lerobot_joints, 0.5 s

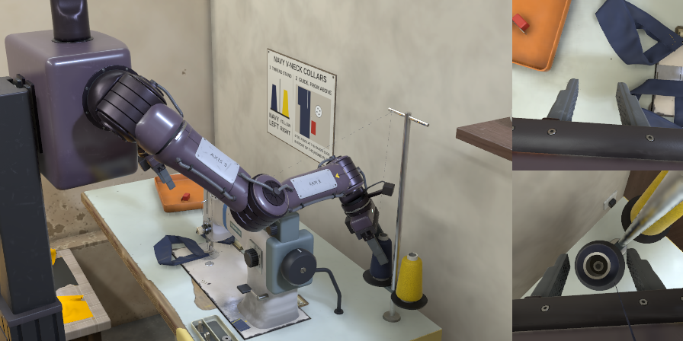R joints 42 23 -39 59 -38 -70 108, 664 -287 916, 34 -37 -86, -72 -69 0, 68. L joints -18 37 19 105 -64 -42 60, 431 393 915, 42 -5 -91, -10 -100 1, 45. Torso joints 862. Base. Camera -397 -1333 1724, 51 77 -38, 83 -56 -1
{"right_j1.pos": 42.2, "right_j2.pos": 23.5, "right_j3.pos": -39.5, "right_j4.pos": 59.2, "right_j5.pos": -37.9, "right_j6.pos": -69.5, "right_j7.pos": 108.3, "right_grip.pos": 62, "left_j1.pos": -17.9, "left_j2.pos": 36.7, "left_j3.pos": 19.3, "left_j4.pos": 105.3, "left_j5.pos": -64.4, "left_j6.pos": -41.7, "left_j7.pos": 60.5, "left_grip.pos": 41, "t1.pos": 861.7, "forward.pos": 0.0, "left.pos": 0.0, "turn_left.pos": 0.0}

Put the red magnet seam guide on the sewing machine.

{"right_j1.pos": 40.7, "right_j2.pos": 24.7, "right_j3.pos": -36.2, "right_j4.pos": 66.6, "right_j5.pos": -44.8, "right_j6.pos": -73.9, "right_j7.pos": 112.3, "right_grip.pos": 62, "left_j1.pos": -18.0, "left_j2.pos": 36.7, "left_j3.pos": 19.4, "left_j4.pos": 105.4, "left_j5.pos": -64.5, "left_j6.pos": -41.7, "left_j7.pos": 60.5, "left_grip.pos": 41, "t1.pos": 861.6, "forward.pos": -0.1, "left.pos": 0.1, "turn_left.pos": 0.0}
